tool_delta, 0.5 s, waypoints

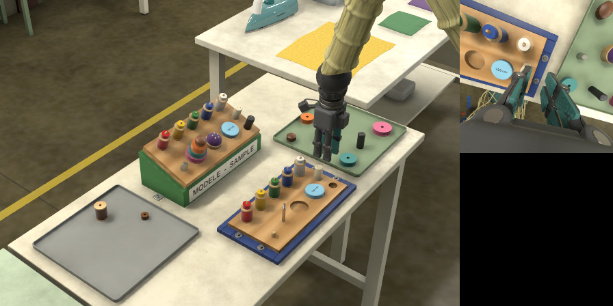R 258 1097 1486, 0 100 2, 59 -2 81, 28. Base. Camera 1204, 0 60 80, 100 0 0

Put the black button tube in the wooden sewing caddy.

R488686514501499500504 B500500500
